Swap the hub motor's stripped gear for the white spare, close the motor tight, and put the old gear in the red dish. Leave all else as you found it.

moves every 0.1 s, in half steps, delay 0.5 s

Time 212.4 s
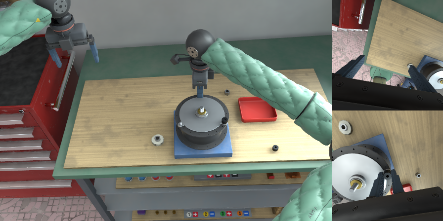C550 R516696428501600500499500600019e607668346 L418654431500600500599500511110e331618340

R496496495500390500500e490512513
R496496495500390500500
R497496497500390500500e492508509
R497496497500406500510
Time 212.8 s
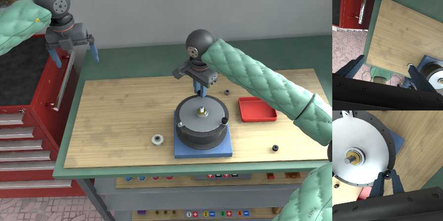C550 R516696429500600500426500567019e607670346 L418654431500600500599500511110e331618340

R497496497500484500506
R497496497500566500500
R497498497500600500500e494492505
R497498497500608500500
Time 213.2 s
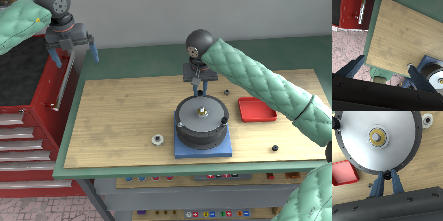C550 R516696429500600500401500490019e607672347 L418654431500600500599500511110e331618340

R497496497500612500500
R499496498500608500500e494494505
R499496498500608500500
R497494497500610500500
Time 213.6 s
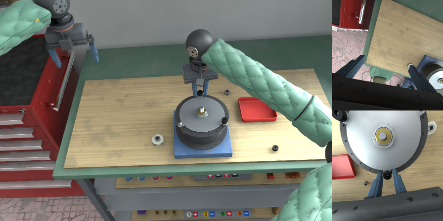C550 R516696428500600500400500495025e607673347 L418654431500600500599500511110e331618340

R497496497500608500500e494492505
R499496498500610500500
R499496498500608500500
R497498497500610500500e492494506
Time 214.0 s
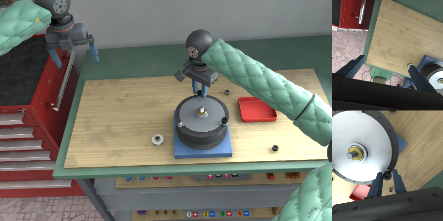C550 R516696429500600500430500571025e607671346 L418654431500600500599500511110e331618340

R497496497500608500500
R499496498500612500500
R499496498500610500500e492492506
R497496497499610498500
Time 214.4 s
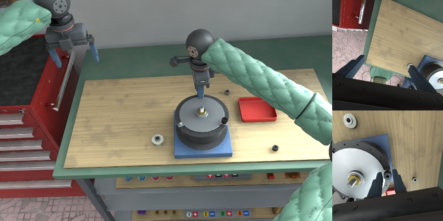C550 R516695428500600500494500600025e607668346 L418654431500600500599500511110e331618340

R497496497500610500500
R497496497502610499500e492494506
R500496497500608500500
R497496497500608500500e494486502
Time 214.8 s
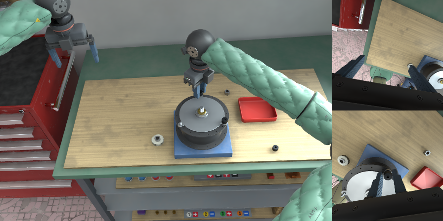C550 R516696429500600500577500563025e607667345 L418654431500600500599500511110e331618340

R499498498500610500500
R497494497502610499500
R497496497500610500500e492494506
R499498498500610500500
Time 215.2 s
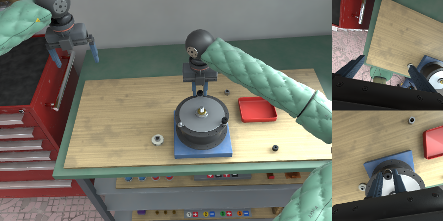C550 R516696428500600500600500495025e607664345 L418654431500600500599500511110e331618340

R499496498502610499500e493488504
R497496497502594499475
R497496497500516500500
R497496497500434500500
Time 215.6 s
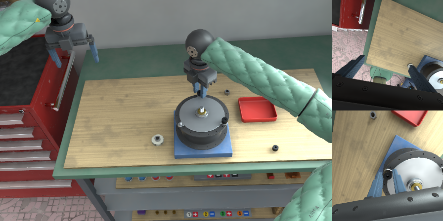C550 R516695428500600500555500417025e607662344 L418654431500600500599500511110e331618340

R499496498500396500500e495516512
R499496498500392500500
R499496498500390500500e495510509
R499496498500390500500
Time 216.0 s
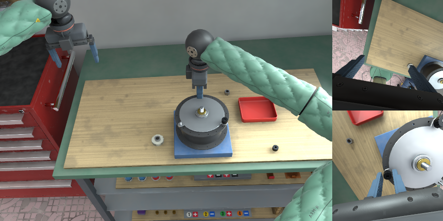C550 R516696428501600500489500401025e607659343 L418654431500600500599500511110e331618340

R499496498500390500500
R499496498500390500500e493518514
R497496500500390500500
R497496500500392500500e492510512
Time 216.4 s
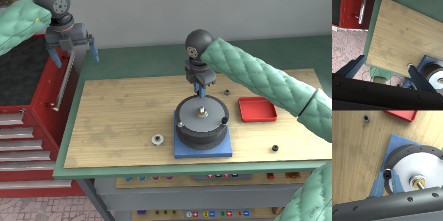C550 R516696428501600500560500420018e607661344 L418654431500600500599500511110e331618340

R497496500499390498500
R497496500499388498500
R497496500500392500500e492512512
R496496498500390500500
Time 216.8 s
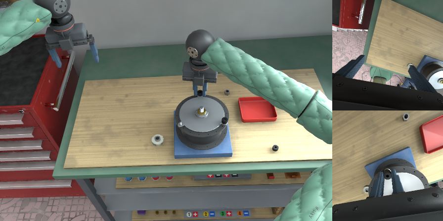C550 R516696428500600500600500491018e607664344 L418654431500600500599500511110e331618340

R496496498500390500500
R496496498500392500500e492512512
R496496498498390501500
R496496498498392501500e492512512
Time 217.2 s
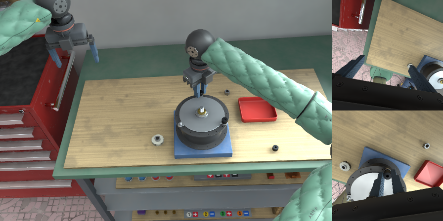C550 R516695428501600500574500567018e607666345 L418654431500600500599500511110e331618340

R495496497500392500500
R495496497500390500500e492512512
R495496497498388501500
R495496497498390501500e492514512
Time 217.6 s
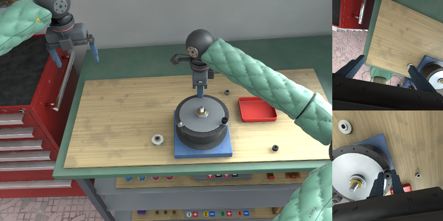C550 R516695428501600500499500600018e607668346 L418654431500600500599500511110e331618340

R496496495498390501500
R496496495500392500500e490514513
R496496495500388500500
R496496495497398500500e492506509
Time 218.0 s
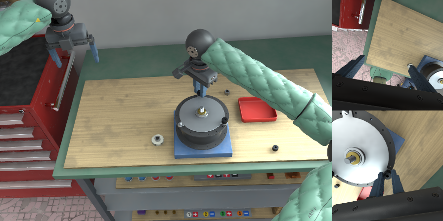C550 R516695429501600500433500574018e607670346 L418654431500600500599500511110e331618340

R496496495497436500500
R497496497500476500500
hold
hold
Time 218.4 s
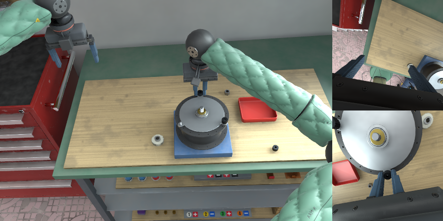C550 R516695429500600501400500500018e607672347 L418654431500600500599500511110e331618340

R497496497500548500510
R497496497500594500506
R497496497500606500500e494494505
R497498497500608500500
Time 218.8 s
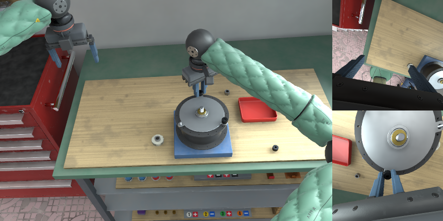C550 R516695429500600500412500453018e607673347 L418654431500600500599500511110e331618340

R497496497500610500500
R497496497500608500500e495492504
R499496498500610500500
R500496497500608500500
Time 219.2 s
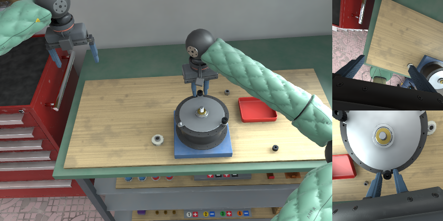C550 R516695429500600500401500486028e607673347 L418654431500600500599500511110e331618340

R499498496500610500500e494494505
R497496497502608499500
R499494498502608499500
R499496498500610500500e491492508
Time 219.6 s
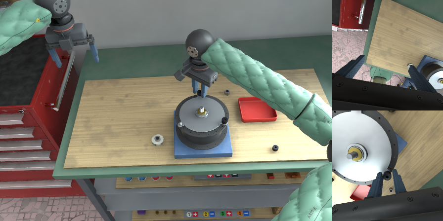C550 R516696429500600500423500564024e607670346 L418654431500600500599500511110e331618340

R499496498500610500500
R497496497500610500500
R497496497500610500500e492494506
R499496498500608500500
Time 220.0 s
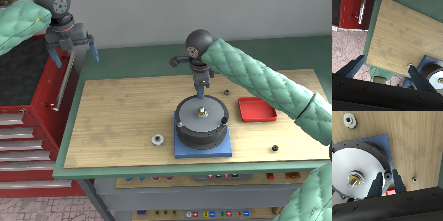C550 R516695428500600500495500600024e607668346 L418654431500600500599500511110e331618340

R497496497500608500500e492492506
R497496497500608500500
R497496497502610499500e492492506
R499498498502610499500
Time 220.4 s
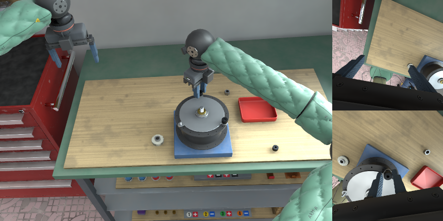C550 R516695428500600500578500563024e607667345 L418654431500600500599500511110e331618340

R499496498500608500500e492494506
R497496497500608500500
R497494497502612499500e493488504
R497496497503608500500
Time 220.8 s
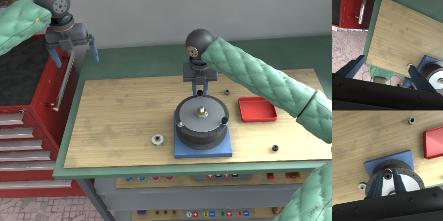C550 R516695428500600500599500485024e607664345 L418654431500600500599500511110e331618340

R497496497501610502500e493488504
R499496498500596500476
R499496498500516500500
R499498498500434500500
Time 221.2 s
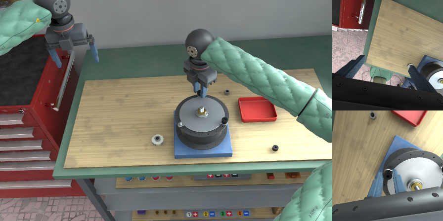C550 R516695428501600500555499417024e607662344 L418654431500600500599500511110e331618340

R499498498500396500500e493514514
R499498498500390500500
R499498498500392500500
R499498498500390500500e493512511
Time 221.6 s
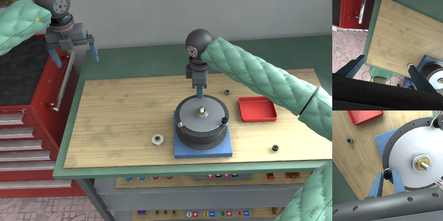C550 R516695428500600500490500400023e607659343 L418654431500600500599500511110e331618340

R499498498500388500500
R499498498500390500500
R499498498500390500500e493518514
R497498500500390500500
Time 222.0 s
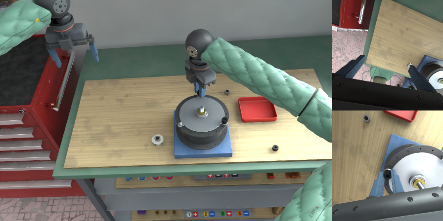C550 R516695428500600500560500420018e607661344 L418654431500600500599500511110e331618340

R497498500500390500500e492510512
R497498500500388500500
R496498498500392500500
R496498498500390500500e492512512
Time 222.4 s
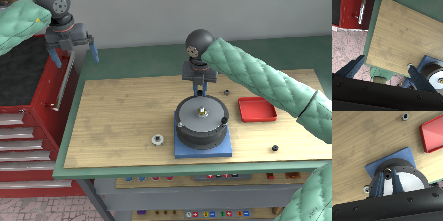C550 R516695428500600500600500491018e607664344 L418654431500600500599500511110e331618340

R496498498499388498500
R496498498499392498500
R496498498500392500500e492512512
R496498498500388500500
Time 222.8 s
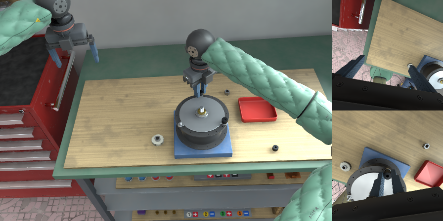C550 R516695428500600500580500559018e607666345 L418654431500600500599500511110e331618340

R496498498500388500500
R496498498498390501500e492514512
R497496497498388501500
R496496495500390500500e492514512
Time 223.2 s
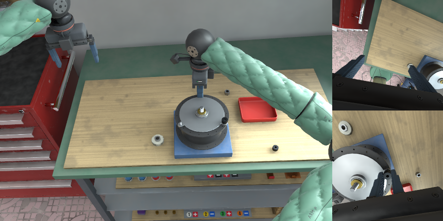C550 R516695428501600500501500600018e607668346 L418654431500600500599500511110e331618340

R497494497500390500500
R497492497500392500500e494506508
R497492497500392500500e492504509
R497492497500398500500e492514512
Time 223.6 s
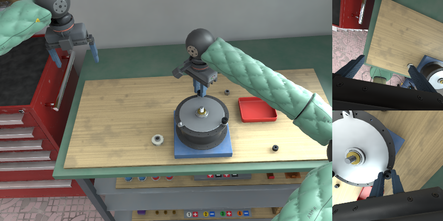C550 R516695429500600500433500574018e607670347 L418654431500600500599500511110e331618340

R497494497500436500500e492514512
hold
hold
R497496497500500500500
